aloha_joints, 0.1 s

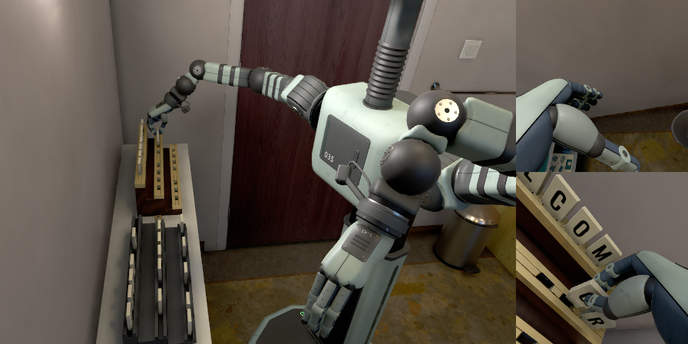R joints 137 108 52 66 55 1 -112, 343 -695 143, 3 0 -100, 94 -34 3, 3, tips 13 31 104, 20 47 105, 6 47 105, -9 36 47. L joints 164 54 46 111 79 -9 -27, 461 341 434, 0 0 -100, -96 -29 0, 81, tips 13 10 103, 18 -89 104, 3 -89 105, -11 -90 102. Torso joints 802. Base. Camera 767 573 862, -48 -68 -55, -85 52 10
[2.856, 0.947, 0.805, 1.932, 1.385, -0.159, -0.476, 1.00, 0.013, 0.010, 0.103, 0.018, -0.089, 0.104, 0.003, -0.089, 0.105, -0.011, -0.090, 0.102, 2.384, 1.879, 0.916, 1.155, 0.958, 0.016, -1.953, 0.04, 0.013, 0.031, 0.104, 0.020, 0.047, 0.105, 0.006, 0.047, 0.105, -0.009, 0.036, 0.047, 0.802, 0.000, 0.000, 0.000]

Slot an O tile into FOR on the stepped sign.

[2.856, 0.946, 0.805, 1.933, 1.385, -0.159, -0.476, 1.00, 0.013, 0.010, 0.103, 0.018, -0.089, 0.104, 0.003, -0.089, 0.105, -0.011, -0.090, 0.102, 2.383, 1.885, 0.922, 1.167, 0.960, 0.024, -1.950, 0.00, 0.015, 0.042, 0.100, 0.018, 0.041, 0.103, 0.005, 0.042, 0.103, -0.009, 0.036, 0.047, 0.802, 0.000, 0.000, 0.000]
